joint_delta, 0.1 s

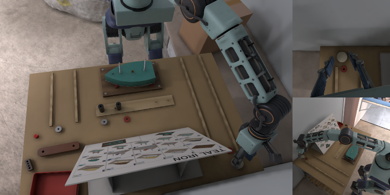R joints -18 72 7 40 -11 48 10, 768 269 54, 33 10 -94, 26 -97 -1, 54. Torso joints 383. Base. Camera 795 -154 747, -43 16 -89, 20 98 7

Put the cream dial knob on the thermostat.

R499515497506499479503501 B500500500
